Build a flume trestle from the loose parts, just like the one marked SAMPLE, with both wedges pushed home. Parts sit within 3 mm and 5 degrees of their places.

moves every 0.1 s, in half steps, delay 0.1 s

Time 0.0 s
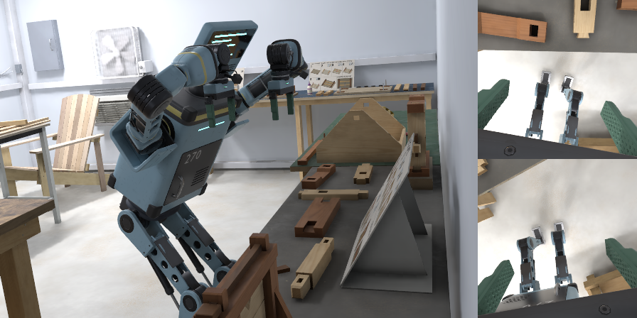C512 R482567686500600501449500414110e435535628 L532574727499600501449500414110e550532801

hold
R500496500e510508498 L500496500e503504497
R500484500e525518494 L500484500e510510491
R500470500500500498500e536516494 L500470500e514506489
R500458500e534504498 L498456500500500498500e510494490
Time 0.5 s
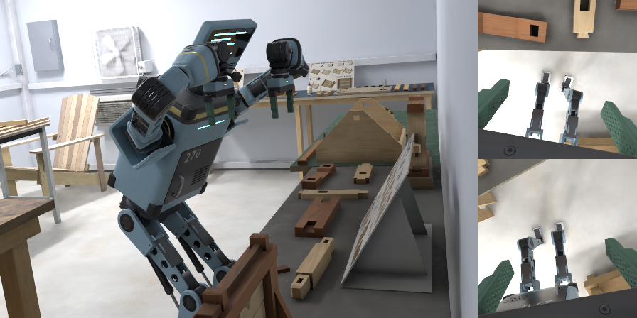C512 R481565686500600501449501414110e438537627 L532571728499600500449500414110e550533800

R498448500e534494505 L498446500e504484489
R498446500498500500500e528488508 L498446500e502480489
R500452500e516478507 L498452500500500500500e499476494
R500458500e503470505 L500458500e497474497
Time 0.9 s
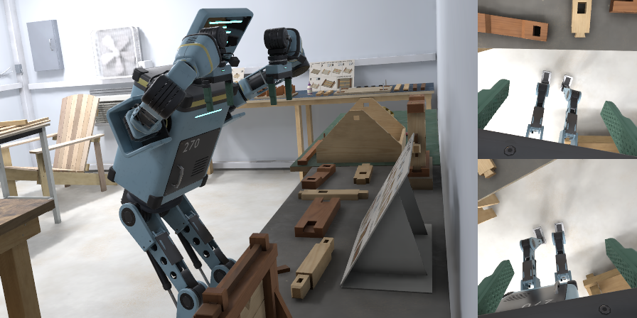C512 R481552687501600500449500414110e445534628 L532558728500600500449500414110e551528797

R498458500500500498500e495464505 L498458500e495472497
R498462500e491462504 L498462500e494470499
R498460500e489460507 L500460500500500498500e494468499
R500458502e487456507 L500458500e492468500
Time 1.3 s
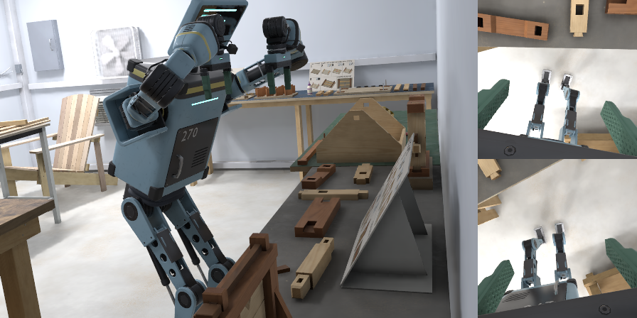C512 R481543687502600500449501414110e444526630 L532549728501600500449500414110e550521797

R500458502e486456509 L500458500e490470500
R500464500e486462509 L500464500e489476498
R502470498e485468507 L502472500500500502500e487482499
R503478497500500502500e479470509 L502480498e486484501
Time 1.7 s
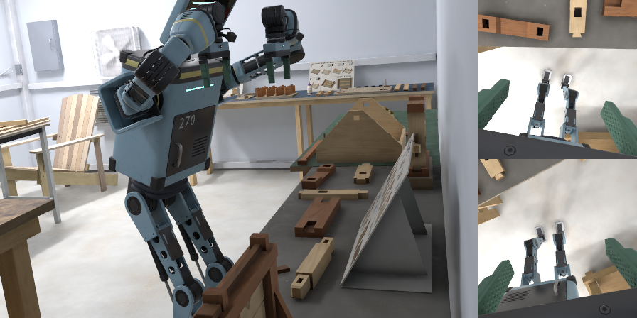C512 R481535687502600500449501414110e441517632 L532540728501600500449500414110e547516796

R505494497503500503500e485484506 L503498497500500502500e491502496
R504504499 L504506499502500502500e499514494
L504508499
R500496500 L500496500500500500500
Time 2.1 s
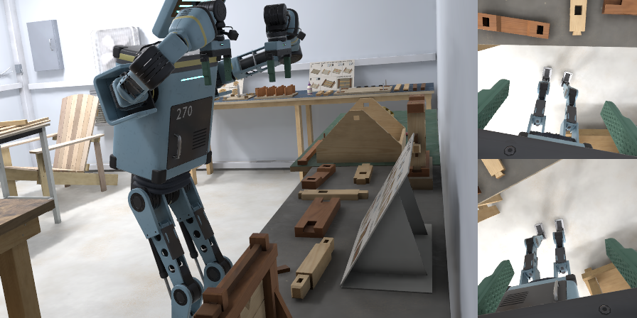C512 R482535686500600501449501414110e438516632 L532541728499600501449500414110e546517796

hold
L498496500
hold
B501498500
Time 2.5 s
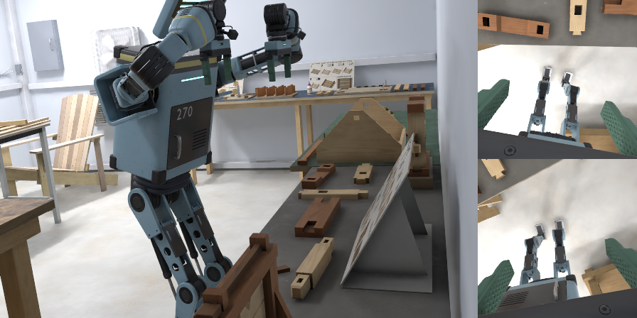C512 R482534686500600501449501414110e439516632 L532541727499600501449500414110e546517795

B502495501
B503492502
B504490502
B505489502
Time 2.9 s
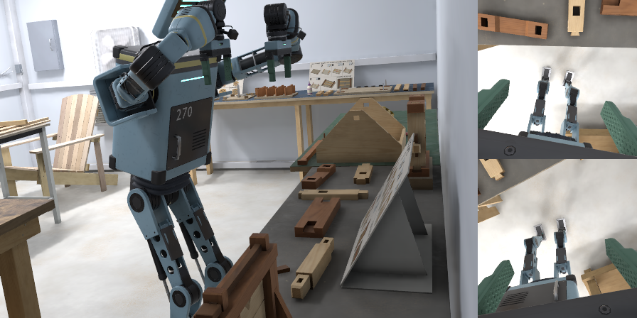C512 R482534684500600501449501414110e439516630 L532541725499600501450500414110e546517794

B506487503
B507484503
B508482503
B509480504
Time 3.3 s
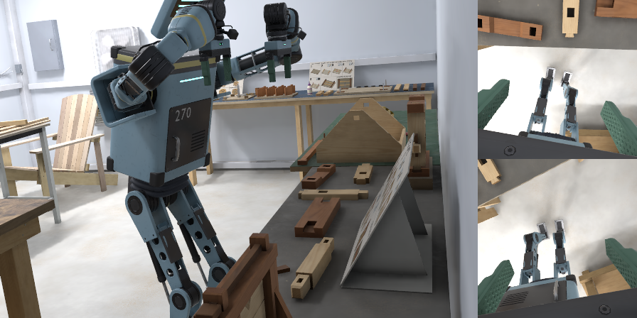C512 R482534678500600501450501413110e439516624 L532541720499600501450500413110e545517788

B510478505
B510476505
B511474505
B512472505
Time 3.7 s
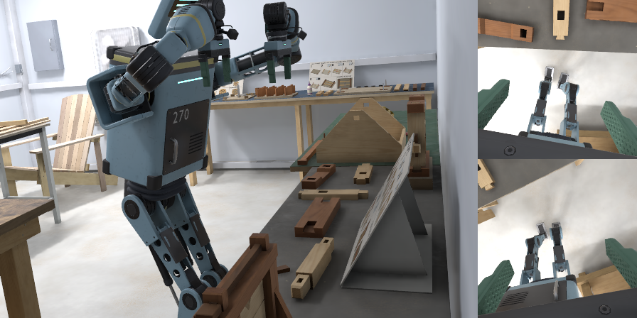C512 R481534666500600501452501413110e440516611 L531541709499600501452500412110e543517777

B513471505
B514470506
B514468507
B514467507
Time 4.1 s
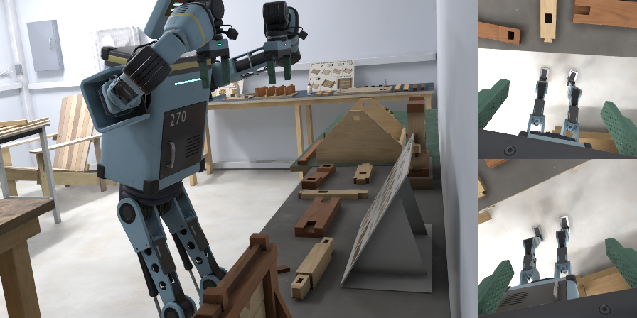C512 R482534652500600501453501412110e441515596 L530541696499600501453500412110e541517764

B515465507
B516464507
B516463507
B517463507
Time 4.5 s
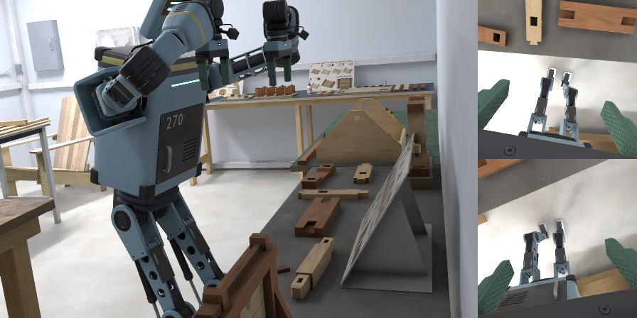C512 R482534636500600501455501411110e443515580 L530540681499600501455500411110e539517750

B517462507
B517461508
B517461508
B517461508
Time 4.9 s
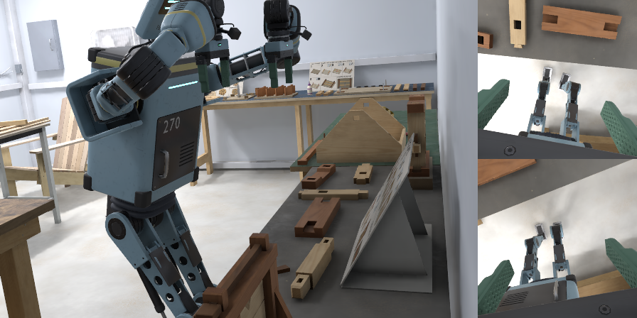C512 R483534619500600501457501410110e445515561 L529540665499600501457500410110e537517734

B518460508
B518460508
B517460508
B517460508
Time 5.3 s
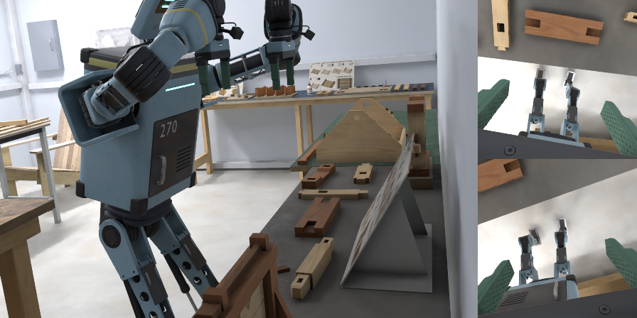C512 R484534604500600501459501409110e447515547 L530541650499600501459500409110e536517721

B517461507
B517462507
B517462508
B517462508
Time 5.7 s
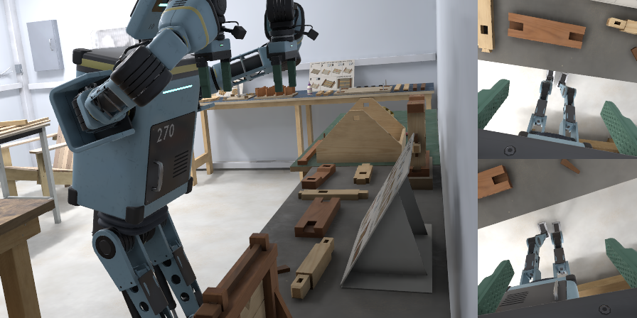C512 R486534584500600501462501408110e451515525 L530540632499600501462500408110e535517701

B516464507
B515465507
B515466507
B515467506
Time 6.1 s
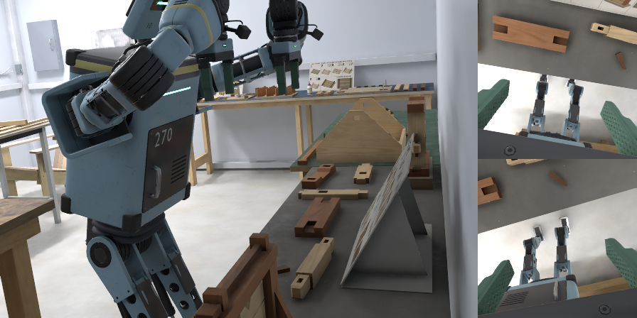C512 R488534568500600501464501407110e454515508 L531540617499600501464500407110e534517686

B514468506
B513470506
B513471506
B512473505
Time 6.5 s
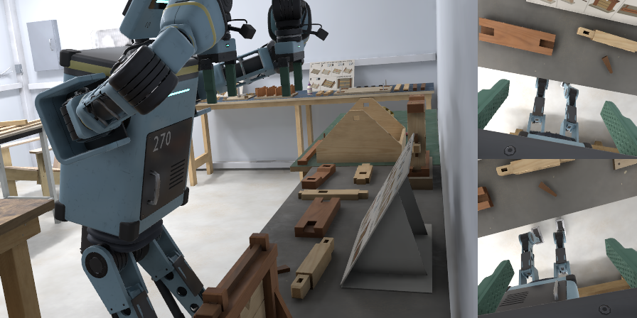C512 R490534554500600501465501406110e457515494 L532540604499600501466500406110e534517674

B511475505
B510477505
B509478504
B508480504
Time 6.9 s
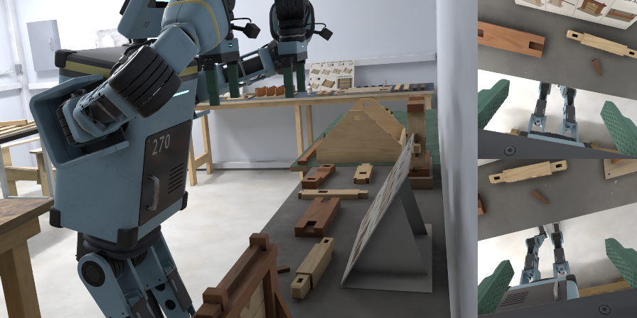C512 R491534544500600501467501406110e460515483 L533540594499600501467500406110e534517664

B508483503
B507485503
B506487503
B505489502
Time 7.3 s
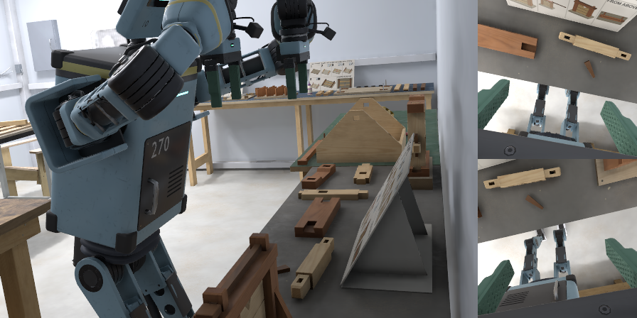C512 R493534538500600501467501405110e461515477 L534540588499600501468500405110e534517658

B504491501
B503493501
B502496501
hold
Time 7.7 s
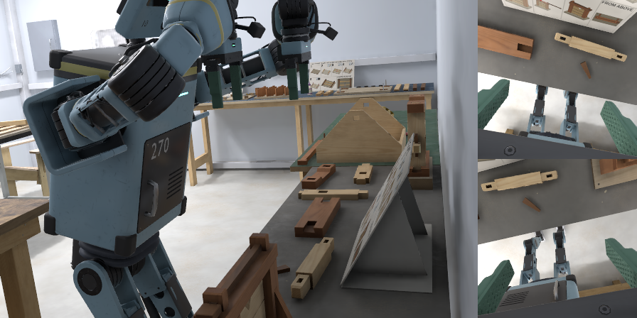C512 R493534534500600501468501405110e462515472 L534540584499600501468500405110e534517654

hold
hold
hold
hold
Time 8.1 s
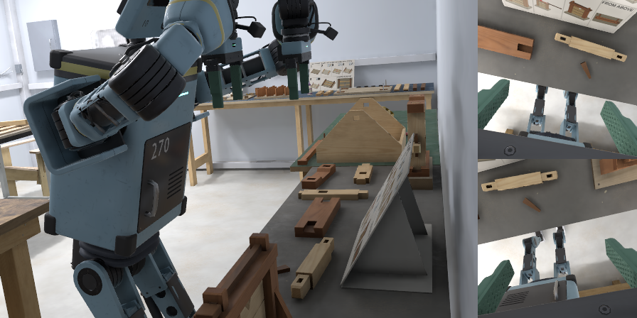C512 R493534534500600501468501405110e462515472 L534540585499600501468500405110e534517654

hold
hold
L506520519498496500472e498496529
L515544538498494500500e496492563
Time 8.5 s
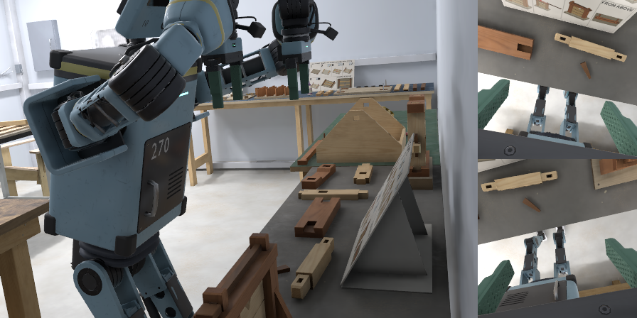C512 R493534534500600501468501405110e462515472 L534541585499600500468500405109e534517654

L522562559497492503500e491490586
L527574574497490505500e491512596
L529576582497490507500e491536594
L529576584497492507500
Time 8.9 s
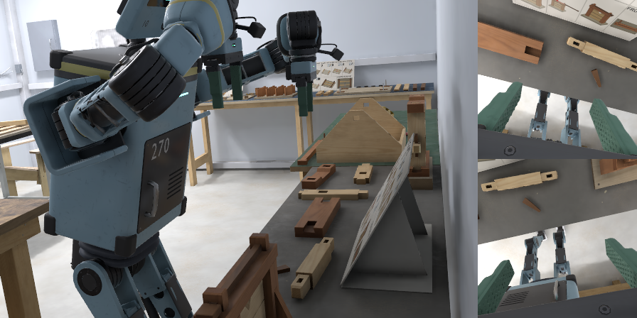C512 R493534534500600501468501405110e462516472 L540558601496600498476497403082e532519676

L530574585497494507500
L529574590498496509500
L529572590500496510500
L529570592502496510500
